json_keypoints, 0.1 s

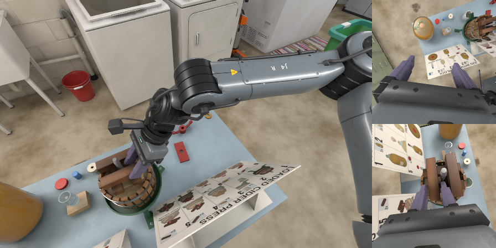R 450 2 278, 0 60 -80, 100 0 0, 35. L 434 443 563, 18 -11 -98, -48 -88 1, 94. Base. Head -29 53. Camera 225 -35 706, 53 -29 -80, -48 -88 0
{"right": {"points": [450.3, -70.1, 374.6, 422.5, 1.5, 278.4, 477.4, 1.7, 278.3]}, "left": {"points": [412.3, 456.1, 680.4, 407.2, 392.4, 563.9, 461.4, 492.7, 562.5]}, "base": [0.0, 0.0, 0.000], "head": [-0.499, 0.925]}

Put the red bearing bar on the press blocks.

{"right": {"points": [447.5, -96.4, 393.6, 423.2, -23.0, 297.4, 481.0, -26.8, 297.3]}, "left": {"points": [412.4, 455.8, 680.2, 407.3, 392.1, 563.8, 461.5, 492.4, 562.4]}, "base": [0.0, -0.2, 0.000], "head": [-0.497, 0.925]}
